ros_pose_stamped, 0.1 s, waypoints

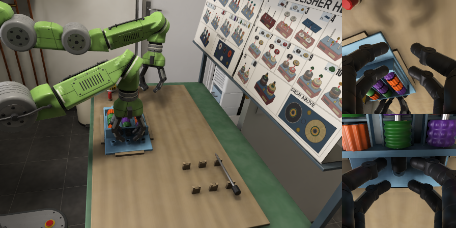R 524 -34 53, 0 0 -100, 100 0 0, 29, tips 18 -23 147, 18 22 147, -18 20 146, -18 -20 146. L 641 201 110, -10 -24 -97, 92 -39 0, 28, tips 18 22 147, 18 -22 146, -18 -22 147, -18 22 146. Base. Camera 460 -701 582, 25 80 -54, 97 -24 9
right_pose: {position: {x: 0.5241, y: -0.0342, z: 0.0532}, orientation: {x: 0.706, y: 0.709, z: -0.001, w: 0.000}}
right_gripper: {position: 0.0293}
right_thumb: {thumb_x: 0.0184, thumb_y: -0.0228, thumb_z: 0.1467}
right_index: {index_x: 0.0184, index_y: 0.0225, index_z: 0.1467}
right_middle: {middle_x: -0.0184, middle_y: 0.0201, middle_z: 0.1459}
right_ring: {ring_x: -0.0184, ring_y: -0.0201, ring_z: 0.1458}
left_pose: {position: {x: 0.6413, y: 0.2006, z: 0.1098}, orientation: {x: 0.828, y: 0.546, z: -0.108, w: 0.072}}
left_gripper: {position: 0.0280}
left_thumb: {thumb_x: 0.0184, thumb_y: 0.0224, thumb_z: 0.1466}
left_index: {index_x: 0.0184, index_y: -0.0216, index_z: 0.1464}
left_middle: {middle_x: -0.0184, middle_y: -0.0223, middle_z: 0.1466}
left_ring: {ring_x: -0.0184, ring_y: 0.0217, ring_z: 0.1465}
base: {forward: 0.0000, left: 0.0000, turn_left: 0.000}

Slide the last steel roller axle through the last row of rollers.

right_pose: {position: {x: 0.5244, y: -0.0332, z: 0.0534}, orientation: {x: 0.705, y: 0.709, z: 0.000, w: 0.000}}
right_gripper: {position: 0.0301}
right_thumb: {thumb_x: 0.0188, thumb_y: -0.0231, thumb_z: 0.1462}
right_index: {index_x: 0.0184, index_y: 0.0232, index_z: 0.1467}
right_middle: {middle_x: -0.0184, middle_y: 0.0232, middle_z: 0.1461}
right_ring: {ring_x: -0.0184, ring_y: -0.0225, ring_z: 0.1465}
left_pose: {position: {x: 0.6416, y: 0.2002, z: 0.1098}, orientation: {x: 0.827, y: 0.548, z: -0.107, w: 0.071}}
left_gripper: {position: 0.0276}
left_thumb: {thumb_x: 0.0184, thumb_y: 0.0218, thumb_z: 0.1457}
left_index: {index_x: 0.0184, index_y: -0.0217, index_z: 0.1464}
left_middle: {middle_x: -0.0184, middle_y: -0.0224, middle_z: 0.1465}
left_ring: {ring_x: -0.0184, ring_y: 0.0220, ring_z: 0.1466}
base: {forward: 0.0004, left: 0.0000, turn_left: 0.000}
